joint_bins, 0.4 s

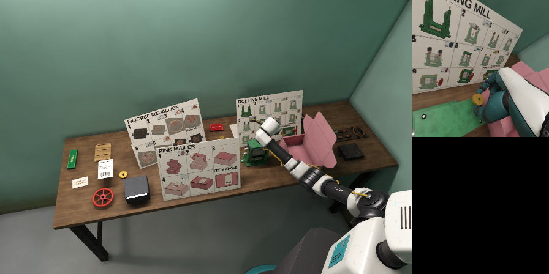R joints 35 28 66 -13 -91 70, 501 -561 178, 0 0 -100, 7 -100 0, 12, tips 10 28 124, 17 66 126, 7 45 63, -10 43 56, -22 42 51. Torso joints 432. Base. Camera 298 438 1319, 33 -54 -77, -84 -55 3

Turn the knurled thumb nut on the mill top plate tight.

131 132 135 131 119 122 72 131 121 128 127 135 127 128 127 135 128 126 132 128 127 131 128 128 128 128
